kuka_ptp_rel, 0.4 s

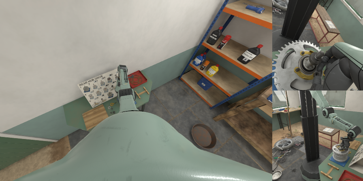R joints -8 43 39 16 -109 -149, 607 106 141, 8 -3 -100, -92 38 -9, 5, tips 22 39 129, 24 74 131, 8 52 89, -13 49 79. Torso joints 827. Base. Head -3 58. Camera 99 -4 992, 53 -3 -85, -5 -100 0

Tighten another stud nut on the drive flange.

PTP_REL {A1 0.07, A2 -0.18, A3 0.42, A4 0.17, A5 0.05, A6 1.22}
GRIP(0.0)
SET_thumb({thumb_x -0.1, thumb_y 3.0, thumb_z -0.4})
SET_index({index_x 0.5, index_y -8.7, index_z -0.3})
